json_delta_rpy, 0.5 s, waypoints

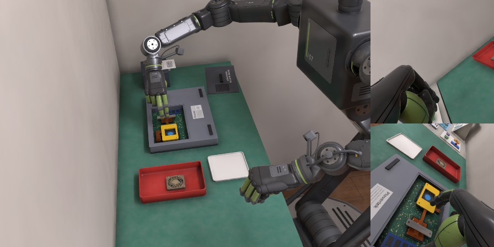R 537 -275 871, -5 2 -100, 19 98 1, 84, tips 15 -3 124, 23 95 126, 6 98 125, -10 40 66, -21 39 60. L 448 340 977, 40 -12 -91, -88 25 -42, 0, tips 22 -44 81, 17 -48 125, 6 -44 74, -10 -40 66, -22 -39 60. Base. Camera 727 1036 1769, -16 -79 -60, -96 25 -8

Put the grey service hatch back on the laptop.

{"right": {"position": {"x": -19.3, "y": -14.5, "z": 36.9}, "rotation": {"roll": -0.2, "pitch": -0.3, "yaw": -13.0}, "grip": 0.44, "thumb": {"thumb_x": 0.0, "thumb_y": 22.0, "thumb_z": 0.1}, "index": {"index_x": 0.0, "index_y": -22.2, "index_z": 0.0}, "middle": {"middle_x": 0.0, "middle_y": -22.9, "middle_z": 0.1}, "ring": {"ring_x": 0.0, "ring_y": 0.1, "ring_z": 0.0}, "little": {"little_x": 0.3, "little_y": -0.1, "little_z": 0.0}}, "left": {"position": {"x": -0.2, "y": 0.0, "z": 0.2}, "thumb": {"thumb_x": 0.4, "thumb_y": -1.0, "thumb_z": -0.4}, "index": {"index_x": 0.0, "index_y": 0.2, "index_z": 0.1}, "middle": {"middle_x": 0.0, "middle_y": 0.0, "middle_z": -0.1}, "ring": {"ring_x": 0.2, "ring_y": -0.2, "ring_z": 0.2}, "little": {"little_x": 0.3, "little_y": 0.5, "little_z": 0.5}}, "base": {"forward": -0.1, "left": -0.1, "turn_left": 0.0}}
